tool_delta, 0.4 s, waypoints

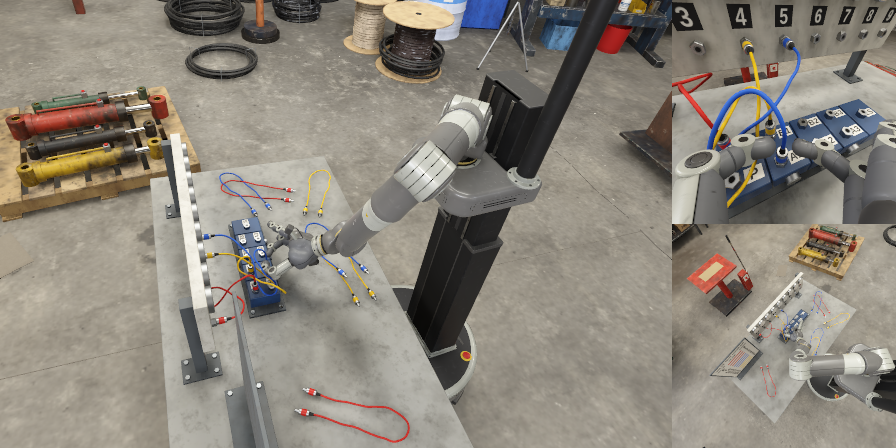R -134 1047 922, -86 50 10, 12 0 99, 19, tips 0 -22 158, 30 121 160, 0 20 160, -30 120 161. Base. Camera 1989, 5 69 72, 100 -8 0

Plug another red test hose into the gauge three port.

R535476429500499511499t500500500i500503497m500500500r500505496
